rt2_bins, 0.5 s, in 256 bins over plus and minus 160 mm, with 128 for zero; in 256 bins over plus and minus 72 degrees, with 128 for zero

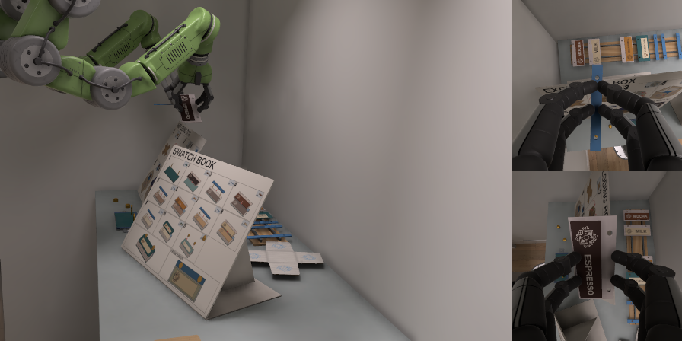R 472 -64 359, 17 49 -85, 94 -34 0, 38, tips 18 -27 146, 18 26 146, -18 27 146, -18 -29 146. L 543 136 360, 39 -20 -90, -46 -89 0, 0, tips 18 7 146, 18 -6 146, -18 -10 147, -18 9 147. Base. Camera -270 -1298 496, 62 76 -22, 78 -62 6

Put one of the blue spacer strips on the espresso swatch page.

0 117 132 117 124 130 126 209 128 128 128 128 128 128 128 128 128 128 128 128 126 123 133 128 128 123 255 128 128 128 128 128 128 128 128 128 128 128 128 128 128 128
